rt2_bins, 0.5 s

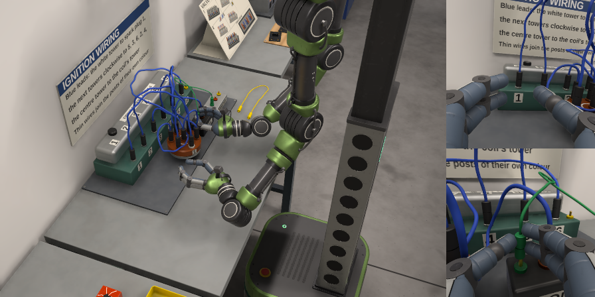R 483 15 98, 97 -24 -1, -24 -96 10, 6, tips 0 -13 145, 12 10 146, -12 11 146. L 395 318 136, 98 -10 16, -10 -99 0, 28, tips 0 23 146, 12 -22 147, -12 -22 147. Base. Camera -206 1464 1420, 28 -68 -68, -93 -38 0

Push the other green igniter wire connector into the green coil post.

0 127 128 120 126 126 128 255 128 128 128 128 128 128 128 128 128 128 128 128 128 128 128 200 128 128 128 128 128 128 128 128 128 128 128 128
